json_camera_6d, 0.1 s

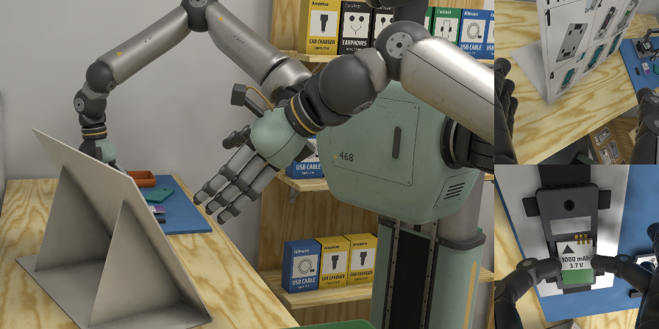R -355 79 1519, 8 97 21, 94 -14 30, 27, tips 0 -24 129, 23 78 145, 0 21 131, -23 78 145. L -35 11 910, -71 49 51, 13 -62 77, 126, tips 0 76 145, 23 -74 147, 0 -74 147, -23 -74 147. Base. Camera 493, 5 -97 -23
{"right": {"position": [-0.355, 0.079, 1.519], "rotation": [-0.318, -0.176, 0.932, 0.945, -0.143, 0.295], "gripper": 0.027, "thumb": [0.000, -0.024, 0.129], "index": [0.023, 0.078, 0.145], "middle": [0.000, 0.021, 0.131], "ring": [-0.023, 0.078, 0.145]}, "left": {"position": [-0.035, 0.011, 0.910], "rotation": [-0.692, -0.615, -0.377, 0.131, -0.621, 0.773], "gripper": 0.126, "thumb": [0.000, 0.076, 0.145], "index": [0.023, -0.074, 0.147], "middle": [0.000, -0.074, 0.147], "ring": [-0.023, -0.074, 0.147]}, "base": [0.000, 0.000, 0.000]}

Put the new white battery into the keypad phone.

{"right": {"position": [-0.358, 0.081, 1.520], "rotation": [-0.315, -0.237, 0.919, 0.947, -0.144, 0.288], "gripper": 0.012, "thumb": [0.000, -0.017, 0.126], "index": [0.023, 0.078, 0.144], "middle": [0.000, 0.010, 0.126], "ring": [-0.023, 0.078, 0.145]}, "left": {"position": [-0.035, 0.011, 0.909], "rotation": [-0.692, -0.615, -0.377, 0.131, -0.621, 0.773], "gripper": 0.126, "thumb": [0.000, 0.076, 0.145], "index": [0.023, -0.074, 0.147], "middle": [0.000, -0.074, 0.147], "ring": [-0.023, -0.074, 0.147]}, "base": [0.000, 0.000, 0.000]}
